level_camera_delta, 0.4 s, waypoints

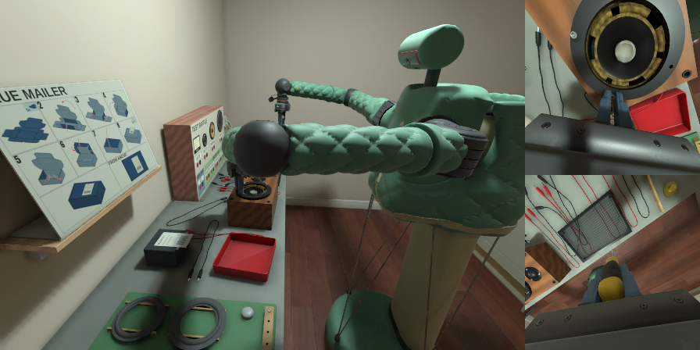R 116 305 1483, 0 100 -1, 46 1 89, 29. L -95 483 953, 0 100 0, 64 0 -77, 7. Base. Camera 1443, 0 40 92, 100 -1 0

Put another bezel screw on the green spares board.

R500500500500500500490 L499497500500500500493 B500500500
